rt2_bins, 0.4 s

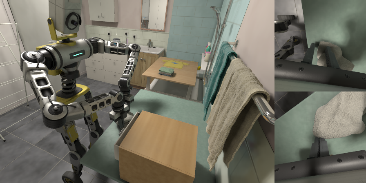R 432 -70 868, 13 6 -99, 29 95 9, 3. L 374 106 852, 7 -2 -100, 96 -25 7, 30. Base. Camera 735 -628 1466, -31 81 -50, 92 38 4

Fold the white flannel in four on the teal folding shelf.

0 128 128 128 128 128 128 251 130 128 115 128 128 128 204 128 128 128
